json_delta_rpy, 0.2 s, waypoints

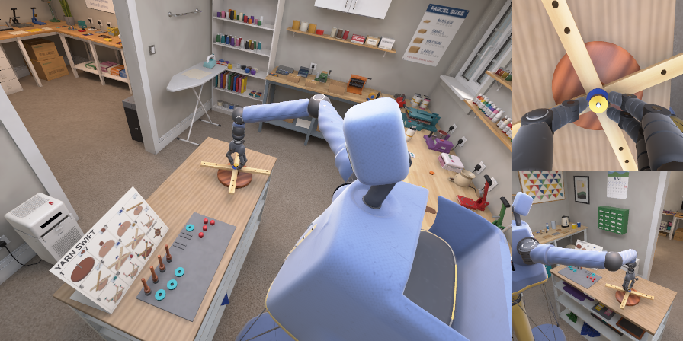R 821 -459 113, 0 -1 -100, -99 -14 1, 32, tips 0 -28 176, 15 26 178, -15 27 179. Base. Camera 89 475 1093, 40 -65 -65, -78 -61 13

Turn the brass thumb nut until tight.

{"arm": {"position": {"x": -0.5, "y": 0.0, "z": 0.2}, "rotation": {"roll": 0.1, "pitch": 0.0, "yaw": 24.5}, "thumb": {"thumb_x": 0.0, "thumb_y": -0.1, "thumb_z": 0.0}, "index": {"index_x": 0.0, "index_y": 0.0, "index_z": -0.1}, "middle": {"middle_x": 0.0, "middle_y": 0.1, "middle_z": -0.1}}}
